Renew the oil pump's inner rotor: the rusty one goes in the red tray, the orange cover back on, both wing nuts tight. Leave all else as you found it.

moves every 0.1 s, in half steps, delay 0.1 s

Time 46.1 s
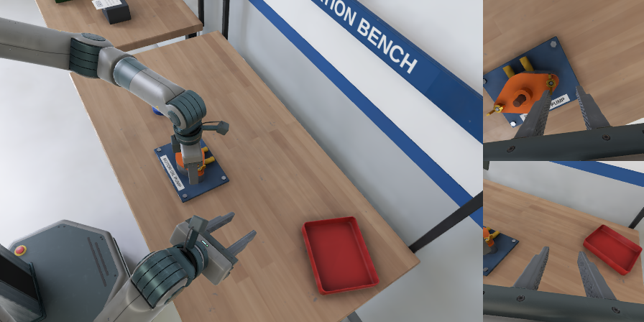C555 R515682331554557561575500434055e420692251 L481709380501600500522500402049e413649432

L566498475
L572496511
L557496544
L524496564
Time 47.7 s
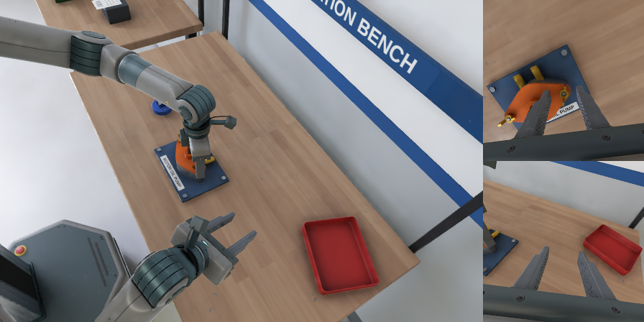C555 R515682331554557561575500434055e421693251 L485711388500600500522500402049e413648433

hold
hold
hold
L497498501500500500460
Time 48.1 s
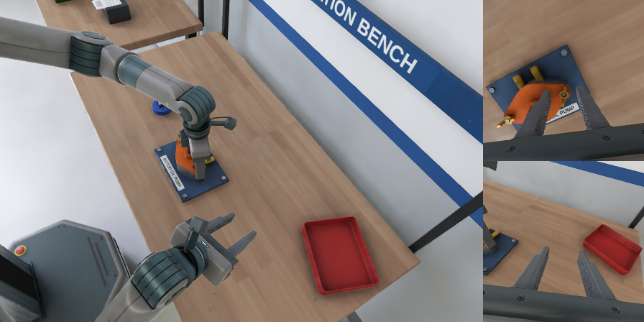C555 R515682331554557561575500434055e420693251 L485711388500600500522500402049e413648433

L497498501500500500460
L497496501500500500473
hold
L497496501
L497494501
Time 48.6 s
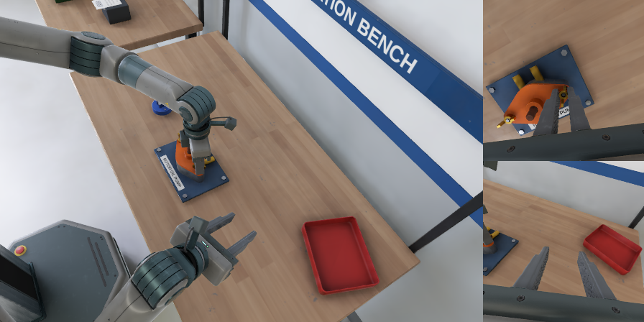C555 R515682331554557561575500434055e420693251 L485711388500600500522500402016e413648433

L497490501
hold
hold
hold
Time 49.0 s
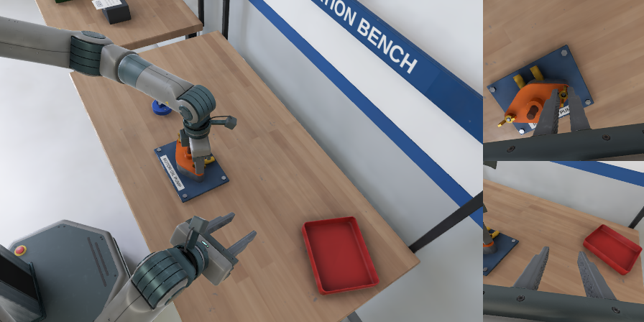C555 R515682331554557561575500434055e421693251 L485710388500600500522500402016e413648433

hold
L496492500
L494486499
L485480495500494500500
L473478488500488500500
L455478477500480500500
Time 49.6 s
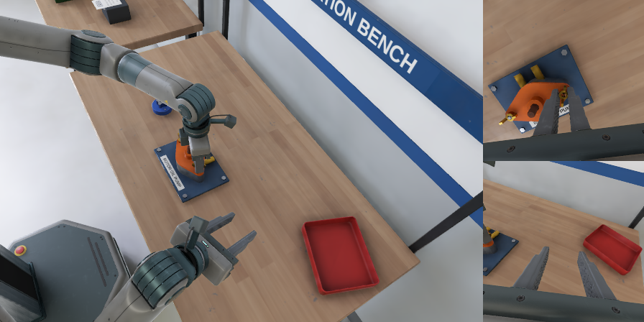C555 R515682331554557561575500434055e420693251 L484709388500600500523500403016e413648434

L436482467500472500500e488508525
L420492459500462500500e487510529
L408506456500456500500e485508533
L409524454499452502500e482524520
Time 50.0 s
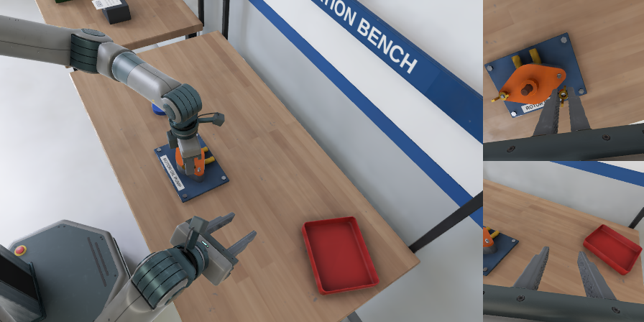C555 R515682331554557561575500434055e420693251 L477706383501600501536500407016e411649438

L414540457499452502500
L427560462499452502500
L441572471499454502500
L456576480499460502500
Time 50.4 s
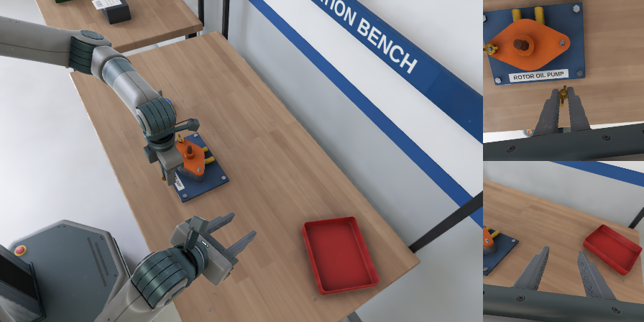C555 R515682331554557561575500434055e420692251 L463712377501600500559500419016e408654440

L471570487498468499500
L484554493498480499500
L491538496500488500500
L495524498
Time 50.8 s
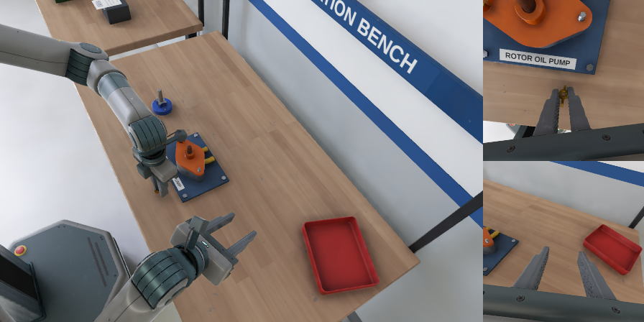C555 R515682331554557561575500434055e420692251 L458723374500600500573500432016e404663439

L496512498
L497506501
hold
hold
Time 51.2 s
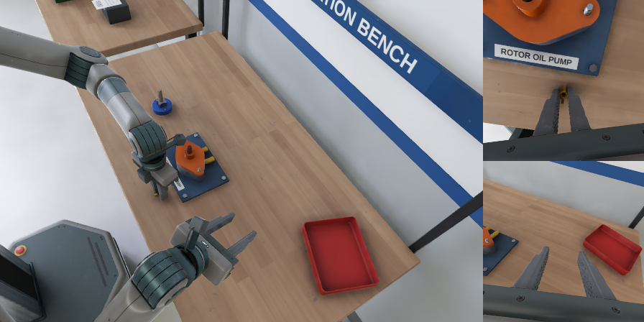C555 R515682331554557561575500434055e420692251 L458727373500600500575500434016e403665438

hold
hold
L497498501500500500518
hold
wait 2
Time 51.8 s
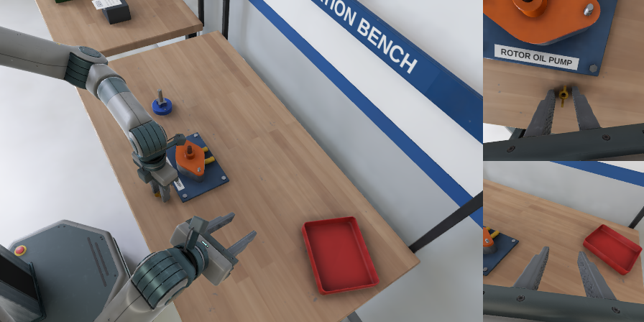C555 R515682331554557561575500434055e420692251 L458727374500600500575500434034e403665438

L497494501
L497486501
L497474501501502498515
L498460504501508498500
L499450506500516500500
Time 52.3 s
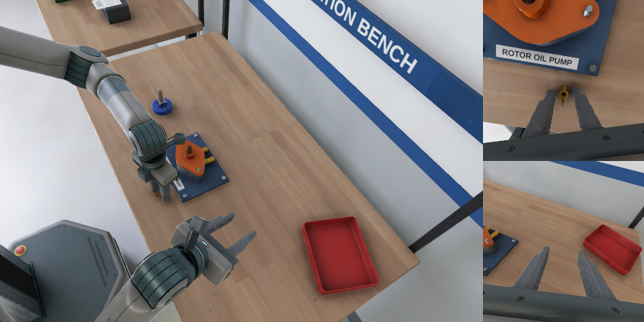C555 R515682331554557561575500434055e420692251 L458725374500600500575500434048e403664439

L501444512498526499500
L501444518500536500500
L503446521500544500500
L503450523500548500500
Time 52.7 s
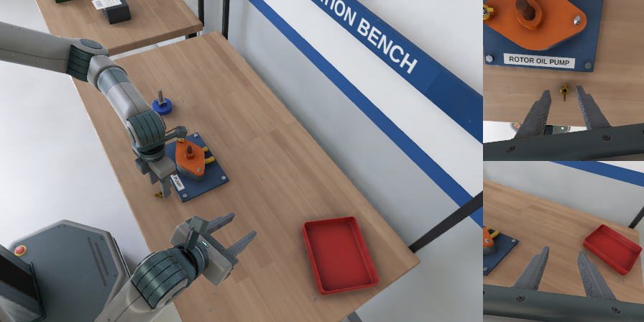C555 R515682331554557561575500434055e420692251 L458718375500600500567500425049e405659441

L504452524500550500500
L504454526500552500500
L504454526500552500500
L505458528500552500500
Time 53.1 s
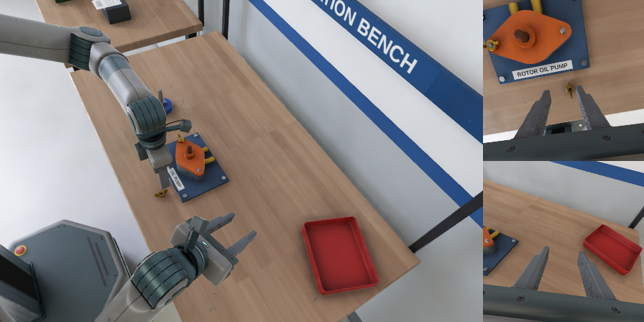C555 R515682331554557561575500434055e420692251 L459710379500600500544500410049e407653445

L506464531500552500500
L507470538500552500500
L507476543500552500500
L510480546500552500500
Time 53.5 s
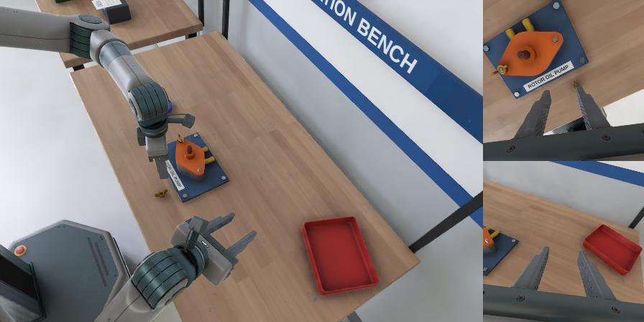C555 R515682331554557561575500434055e420692251 L461704384500600500516500401049e408647450

L509482548500552500500
L511484549500552500500
L511484549500552500500
L509484548500552500500
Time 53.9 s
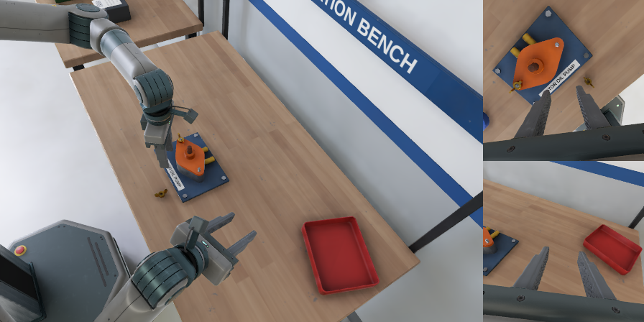C555 R515682331554557561575500434055e420692251 L463701391500600500487500401049e407642455

L509484548500552500500
L509484548500552500500
L511486549500552500500
L511490549500552500500
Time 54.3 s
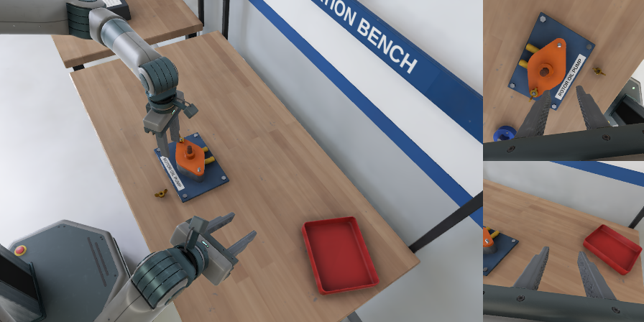C555 R515682331554557561575500434055e420692251 L465699398500600500460500409049e405638460

L511492549500552500500
L509498548500552500500
L509504548500550500500
L510508546500548500500
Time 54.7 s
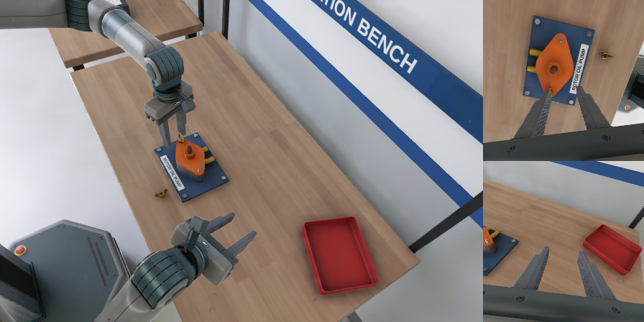C555 R515682331554557561575500434055e420692251 L467698407500600500433500426049e403635464

L509508544500544500500
L506508536500538500500
L504506526500528500500
L501502516501518498500
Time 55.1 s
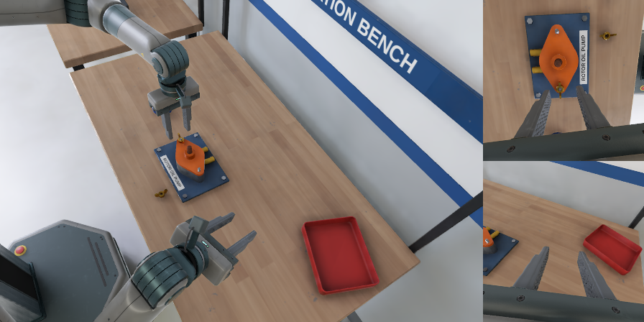C555 R515682331554557561575500434055e420692251 L469700413500600500418500442049e402634467

hold
L498498504
hold
hold
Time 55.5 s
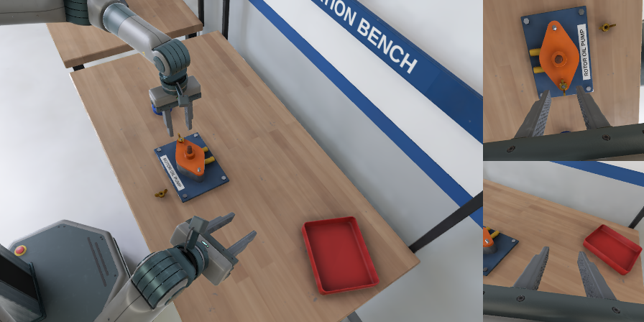C555 R515682331554557561575500434055e420692251 L469700415500600500414500449049e402633467

L497504501
L497510501
L497522501
L497532501
L497542501
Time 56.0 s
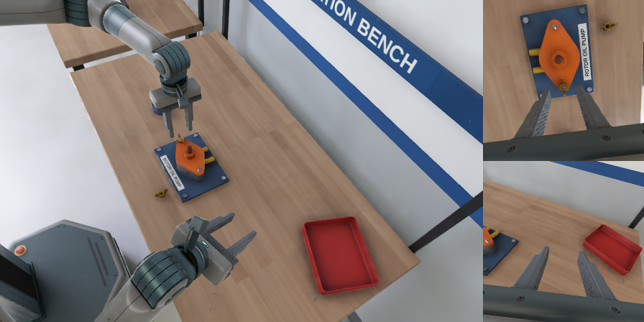C555 R515682331554557561575500434055e420692251 L469702415500600500414500449049e402634467

L496546498
L496542498
L498534499498498499500
L497524501
